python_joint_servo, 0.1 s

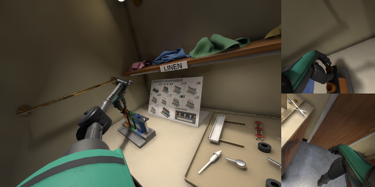R joints 36 55 -10 144 47 -101 47, 447 -217 93, 0 0 -100, 100 1 0, 96, tips 15 -12 123, 21 106 124, 4 106 125, -13 107 122, -28 104 102. L joints 109 91 -72 46 42 -93 71, 278 859 150, 3 -1 -100, 54 -84 2, 26, tips 15 -26 125, 24 -67 126, 7 -68 125, -10 -40 65, -22 -39 59. Torso joints 124. Base. Head 67 9. Camera 175 86 441, 32 91 -27, 88 -39 -27
right.servo_j([0.637, 0.957, -0.175, 2.511, 0.819, -1.756, 0.816])
right.gripper.move(0.096)
right.move_thumb(0.015, -0.012, 0.123)
right.move_index(0.021, 0.106, 0.124)
right.move_middle(0.004, 0.106, 0.125)
right.move_ring(-0.013, 0.107, 0.122)
right.move_little(-0.028, 0.104, 0.102)
left.servo_j([1.896, 1.588, -1.257, 0.807, 0.731, -1.622, 1.246])
left.gripper.move(0.026)
left.move_thumb(0.015, -0.026, 0.125)
left.move_index(0.024, -0.067, 0.126)
left.move_middle(0.007, -0.068, 0.125)
left.move_ring(-0.010, -0.040, 0.065)
left.move_little(-0.022, -0.039, 0.059)
torso.move(0.124)
base.move(0.000, 0.000, 0.000)
head.move(1.169, 0.166)

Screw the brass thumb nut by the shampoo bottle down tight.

right.servo_j([0.636, 0.957, -0.175, 2.510, 0.820, -1.755, 0.815])
left.servo_j([1.964, 1.398, -1.210, 0.508, 0.549, -1.686, 1.343])
left.gripper.move(0.007)
left.move_thumb(0.015, -0.031, 0.125)
left.move_index(0.024, -0.062, 0.126)
left.move_middle(0.007, -0.063, 0.125)
left.move_ring(-0.010, -0.040, 0.066)
left.move_little(-0.021, -0.039, 0.060)
head.move(1.168, 0.166)
